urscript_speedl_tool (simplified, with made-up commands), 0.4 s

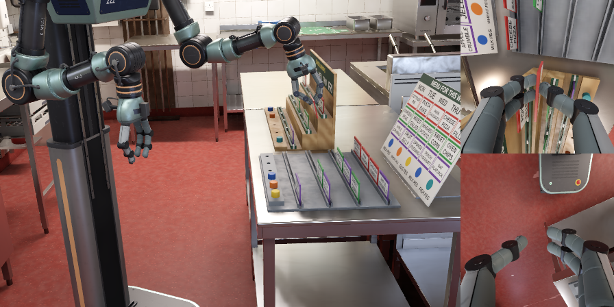R -248 426 1170, 0 100 1, 39 -1 92, 26, tips 0 -22 146, 12 21 147, -12 21 147. L 247 406 1569, 35 94 3, -94 35 0, 0, tips 0 10 145, 12 -7 146, -12 -7 146. Base. Camera 594, -1 35 94, 100 4 0

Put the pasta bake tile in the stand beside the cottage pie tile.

right: speedl(in_tool([-0.001, 0.001, 0.000, 0.00, 0.00, 0.00]), a=5)
right: rq_move(203)
right: set_thumb([0.000, 0.000, 0.000])
right: set_index([0.000, 0.000, 0.000])
right: set_middle([0.000, 0.000, 0.000])
left: speedl(in_tool([-0.235, -0.001, -0.032, -0.05, -0.04, 0.01]), a=5)
left: rq_move(255)
left: set_thumb([0.000, 0.000, 0.000])
left: set_index([0.000, 0.000, 0.000])
left: set_middle([0.000, 0.000, 0.000])
set_base([0.000, 0.000, 0.000])
